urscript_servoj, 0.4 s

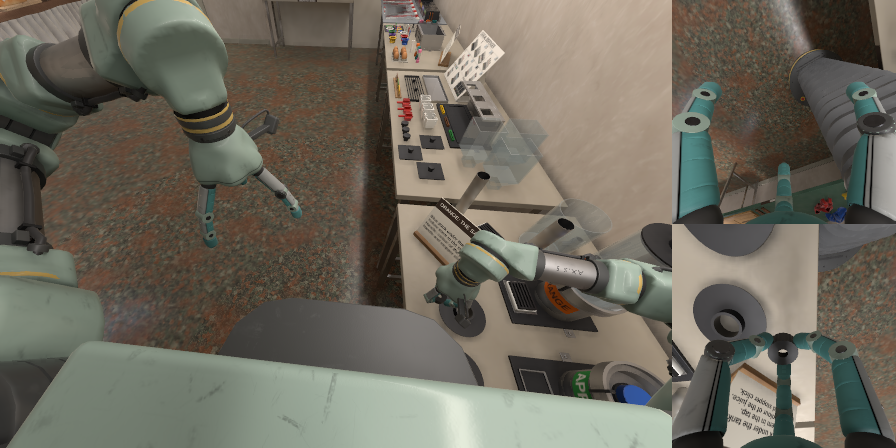R joints 58 58 -89 133 -151 99 173, 322 -251 922, 1 0 -100, 61 80 1, 29, tips 0 -22 146, 18 10 146, -21 12 146. L joints 99 44 -70 133 -115 131 -45, 338 183 1222, 0 0 -100, 0 -100 0, 142, tips 0 82 147, 71 -41 147, -71 -41 147. Torso joints 500. Base. Camera 99 7 1525, 58 6 -81, 10 -100 0
servoj([1.0188, 1.0161, -1.5523, 2.3172, -2.6333, 1.7261, 3.0264]) # right
rq_move(203) # right
set_thumb([0.000, -0.022, 0.146]) # right
set_index([0.018, 0.010, 0.146]) # right
set_middle([-0.021, 0.012, 0.146]) # right
servoj([1.7351, 0.7723, -1.2292, 2.3130, -1.9995, 2.2877, -0.7915]) # left
rq_move(0) # left
set_thumb([0.000, 0.082, 0.147]) # left
set_index([0.071, -0.041, 0.147]) # left
set_middle([-0.071, -0.041, 0.147]) # left
set_torso([0.500])
set_base([0.000, 0.000, 0.0000])

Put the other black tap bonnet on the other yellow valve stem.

servoj([0.8398, 1.3064, -1.1381, 2.4958, -2.4981, 1.8685, 3.0321]) # right
rq_move(231) # right
set_thumb([0.000, -0.011, 0.141]) # right
set_index([0.002, 0.001, 0.138]) # right
set_middle([-0.007, 0.004, 0.139]) # right
set_base([0.000, 0.000, 0.0001])
